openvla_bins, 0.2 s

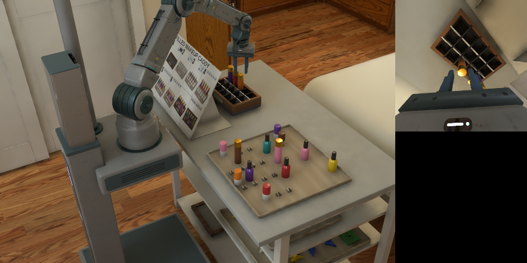R 186 -265 2082, 5 81 59, -97 -9 21, 35. Camera 1161, -5 -81 -59

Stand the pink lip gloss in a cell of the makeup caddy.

133 136 104 128 128 128 106
